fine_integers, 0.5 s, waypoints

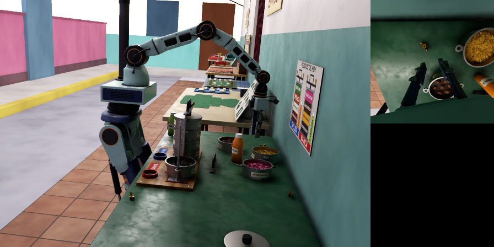R 646 34 90, -1 0 -100, 27 -96 0, 40. Base. Camera 496 -1684 548, -12 96 -25, 99 14 5
64650,3377,9039,-31102,-4200,212,4049,0,0,0

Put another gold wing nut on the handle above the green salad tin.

69082,5843,5661,-29582,-10375,32,4051,0,-14,0
